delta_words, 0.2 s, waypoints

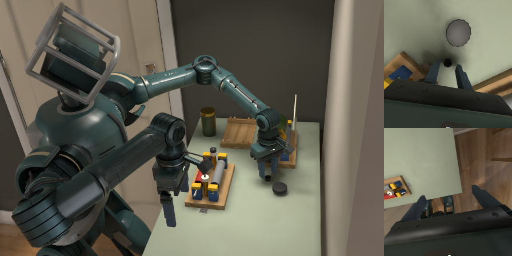R -96 687 762, 0 100 -1, -23 -1 -97, 110. L 174 922 1151, 0 100 1, -89 0 -46, 38. Base. Camera 957, -5 53 85, 100 9 0

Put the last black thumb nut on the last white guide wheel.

R right 0 tipaway 0 L right 1 down 17 away 1 tipaway 0
